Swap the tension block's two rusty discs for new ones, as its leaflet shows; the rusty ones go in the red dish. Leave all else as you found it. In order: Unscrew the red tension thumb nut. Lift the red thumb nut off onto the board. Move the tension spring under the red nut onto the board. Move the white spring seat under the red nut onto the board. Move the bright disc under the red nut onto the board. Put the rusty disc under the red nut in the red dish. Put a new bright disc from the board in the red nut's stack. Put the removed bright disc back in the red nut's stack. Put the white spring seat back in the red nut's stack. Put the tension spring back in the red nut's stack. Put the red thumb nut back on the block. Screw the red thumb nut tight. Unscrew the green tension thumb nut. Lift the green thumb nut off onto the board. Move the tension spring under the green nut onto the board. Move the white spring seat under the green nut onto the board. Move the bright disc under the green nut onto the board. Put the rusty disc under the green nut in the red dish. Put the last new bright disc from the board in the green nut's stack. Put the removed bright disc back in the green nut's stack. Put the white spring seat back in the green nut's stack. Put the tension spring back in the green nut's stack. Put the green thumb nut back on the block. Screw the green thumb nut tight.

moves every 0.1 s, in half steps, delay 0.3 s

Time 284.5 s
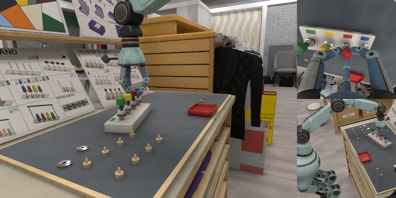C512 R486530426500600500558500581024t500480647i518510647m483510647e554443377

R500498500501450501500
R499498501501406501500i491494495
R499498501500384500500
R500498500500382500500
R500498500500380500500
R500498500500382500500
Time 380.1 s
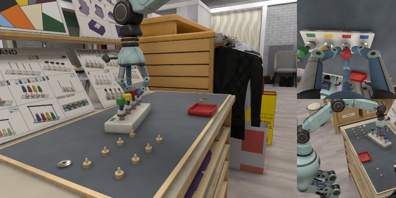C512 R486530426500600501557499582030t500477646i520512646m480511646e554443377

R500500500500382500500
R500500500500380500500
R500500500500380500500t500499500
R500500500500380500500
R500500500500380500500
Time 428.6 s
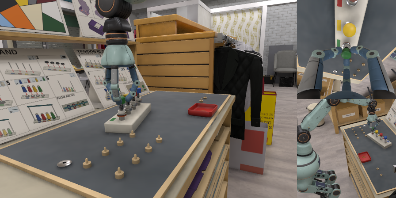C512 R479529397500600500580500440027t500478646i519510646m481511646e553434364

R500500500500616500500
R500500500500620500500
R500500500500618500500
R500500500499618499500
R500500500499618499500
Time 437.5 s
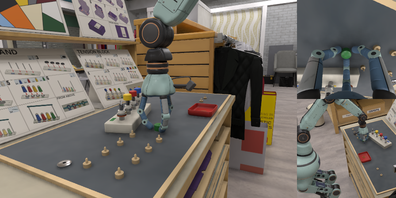C512 R506549393499600500433500426032t500476647i521512646m479512647e561426363

R476422503t500502499i499499499m502499499
R452424507t500505498i495497498m506497498
R429436509t500501500i498499500m501499500
R410452513t500502499i497499499m503498499
R409468514t500498501i500500501m498501501
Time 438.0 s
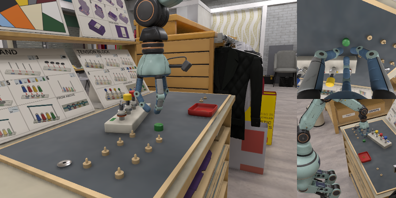C512 R502534394500600500432500426021t500482646i517510646m484509646e565422361

R425480510
R449488507
R474494505
hold
hold
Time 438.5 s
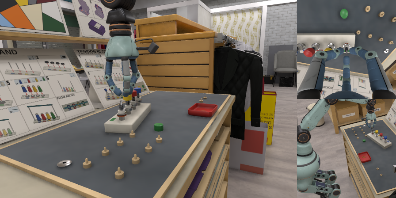C512 R481524397501600499432500426018t500483647i515509646m485508646e556430363

hold
hold
hold
R500502500
hold
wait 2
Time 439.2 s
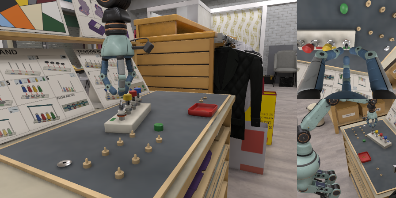C512 R479523397500600500432500426018t500483647i515509646m485509647e554433363

R500516500
R501532501
R501536501
R499534501t500505500i496498500m504498500
R500532500
R500528500t500505500i496498500m504498500
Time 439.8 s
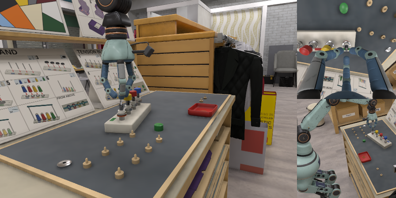C512 R479527397500600499432500426018t500483647i515509646m485509647e553434364

Rt500505500i496497500m505497500
R500504500t500501500i499499500m501499500
Rt500504498i495497497m505497497
Rt500504497i494497496m506497496
Ri495497497
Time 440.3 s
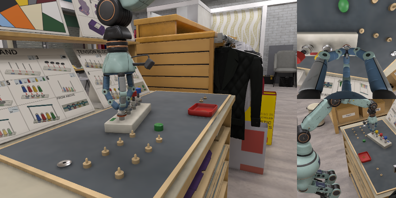C512 R479534397500600499432500426010t500488647i511507647m488507647e552436364

hold
R500496500
R500482500
R500466500
R500452500
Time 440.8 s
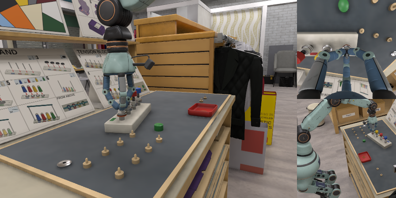C512 R479534397500600500432500426008t500488646i511506646m489506646e552436364

R500448497501498499500
R507462488
R514484476500500500500
R521516464
R526546457
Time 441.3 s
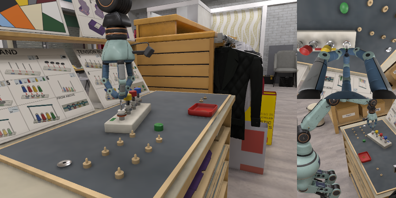C512 R479525397500600500433500426008t500488646i511506646m489506646e554433363

R527564456
R525568460
R519556468
R512536481
R506516492
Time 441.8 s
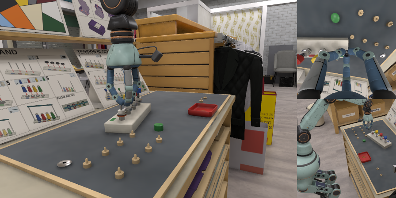C512 R485531388500600500433500426008t500488646i511506646m489506646e557428359

R503506497
hold
hold
R499512499
R499524499
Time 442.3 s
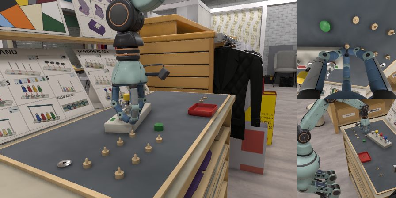C512 R488540383500600500433500426008t500488646i511506646m489506646e556429358

R500526500
R501522501
R500518500
R500516500t500503499i496498498m503498498
R500510500t500501499i499499499m501499499
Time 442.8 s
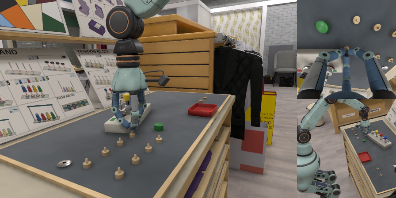C512 R488545383500600500433500426008t500488646i511506646m489506646e554431359

Rt500499500i501501500m499501500
Rt500497500i503502500m497502500
Rt500496500i503502500m497502500
hold
Rt500498500
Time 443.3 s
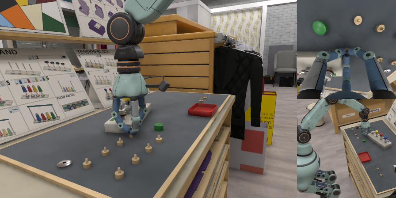C512 R488547383500600500433500426011t500487646i512507646m488507646e553432359

Rt500499500
Rt500499500
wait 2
R500480500t500496500i504502500m496502500
R497458503
R488438517500504500500
R479428533500506500500
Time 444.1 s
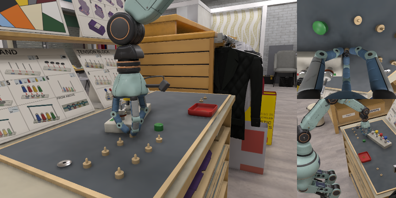C512 R488547383500600500433500426018t500483646i515509646m485508646e553432359

R471426549500508500500t500499500
R466432557500508500500
R470450550500508500500
R479470536500508500500
R489486518
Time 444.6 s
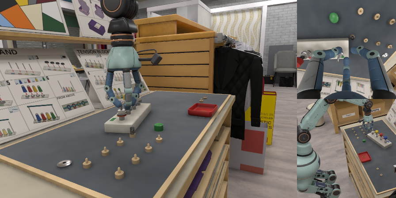C512 R483529391500600500429500429026t500479646i518511646m482510646e556429360

hold
R500500500
hold
R500502500
R500512500
R500524500
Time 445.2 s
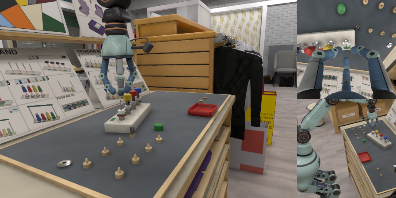C512 R479523397500600500426500432027t500478646i519511646m482510646e554432363

R500536500
R500544500
R500540500
R500532500t500505500i496498500m504498500
R500526500
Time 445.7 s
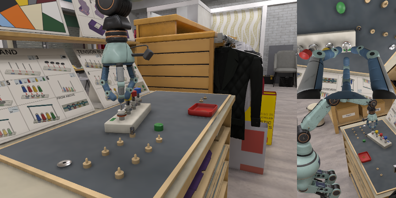C512 R479529397500600500427500432027t500478646i519511646m482510646e553434364

R500520500t500505500i496498500m504498500
R500512500t500505500i496497500m504498500
Rt500505500i496497500m504498500
Rt500502499i496498498m504498498
Rt500503497i494497496m506497496
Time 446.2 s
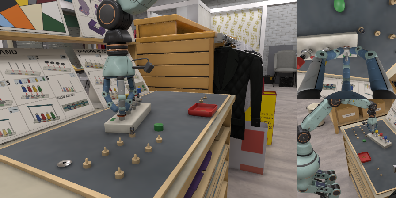C512 R479537397500600500427500432018t500484647i515509647m485509647e551437364

hold
Ri495497497m505498497
R500498500t500503499m504498498
R500484500
R500466500
R500452500
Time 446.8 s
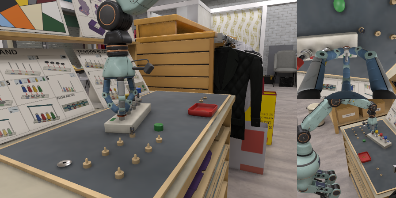C512 R479537397500600500427500432016t500484646i514508646m486508646e551437364

R500444500
R502450496
R502464490
R501490472500498500500
R502516452500494500500
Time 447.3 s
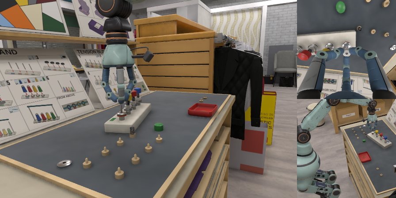C512 R479527397500600500426500432016t500484646i514508646m486508646e554434363

R505538435500494500500
R507550425499494499500
R507554425499494499500
R505550429500494500500
R505538446500494500500
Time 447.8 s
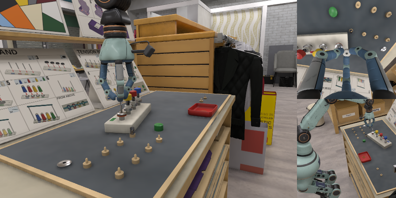C512 R480527387500600500429500430016t500484646i514508646m486508646e555430359

R504524463500496500500
R502512482
R500504494
hold
hold
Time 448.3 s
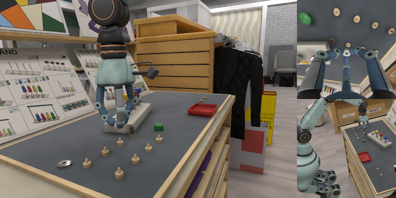C512 R481539371500600501432501426016t500484646i514508646m486508646e553430353

R501514501499498501500
R501528501
R500532503
R500526500
R500522500
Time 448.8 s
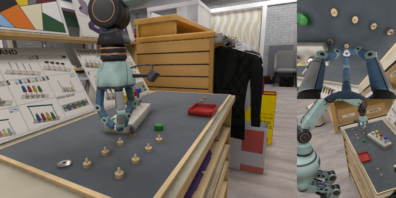C512 R481540370500600500433500426016t500484646i514508646m486508646e552431353

R500518500t500503499i496498498m503499499
R500510500t500501500i499499500m501500500
Rt500499500i501501500m499501500
Rt500497500i503502500m497502500
Rt500496500
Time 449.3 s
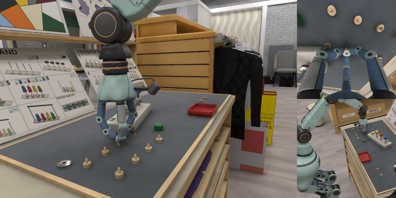C512 R481547371500600500433500426016t500484646i514508646m486508646e550434354

hold
Rt500498500m498501500
Ri501500500
Rt500499500
hold
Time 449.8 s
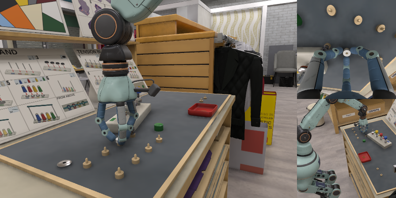C512 R481548371500600500433500426024t500480646i517510646m483510646e550434354

Ri501501500
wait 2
R500486500
R500472506
R499466523
R497472541
R494478546
R496486539
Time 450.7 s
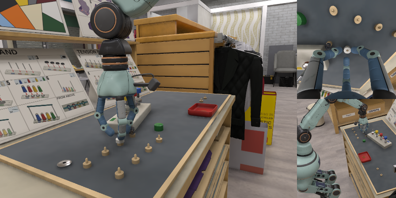C512 R481544372499600500433499426027t500479646i519511646m482510646e551432354

R499492523
hold
hold
hold
Rt500497501i502501501m497502501
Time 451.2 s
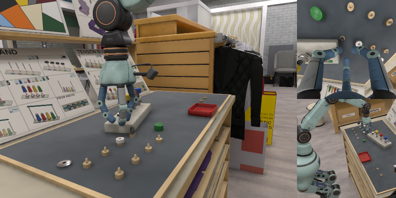C512 R480539381500600500433499426027t500479646i519511646m482510646e552433358

Rt500482505i515508505m485509505
Rt500461505i533519505m466520505
Rt500450500i544525500m456525500
Rt500460495i538522495m462522495
Rt500477495
Rt500490497
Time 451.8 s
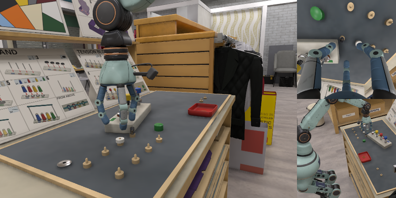C512 R480539381500600500433500426080t500450652i541523652m459523652e552432358

hold
hold
hold
R500496506501502499500t500513500i489494500m511494500
R498492510t500513500
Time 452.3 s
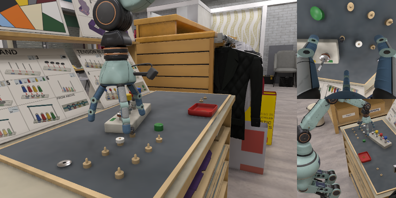C512 R480539381500600500433500426142t500418647i571541647m429541646e552432358

R498492513500502500500t500511500i490495500m510494500
R500492511500502500500t500506500i491495500m509494500
R500492511500504500500t500506500i490494500m510494500
R498490513t500505500i491494500m510494500
R498488515500502500500t500506500i491494500m510495500
